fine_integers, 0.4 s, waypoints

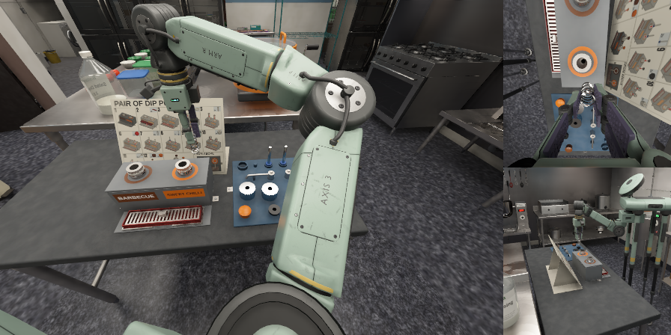R 596 324 1051, 1 -1 -100, 92 39 0, 22. Base. Camera 234 25 1335, 69 22 -69, 30 -95 0
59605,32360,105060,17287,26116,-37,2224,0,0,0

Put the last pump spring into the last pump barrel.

56506,36178,103161,17358,26155,21,1480,-3,0,0
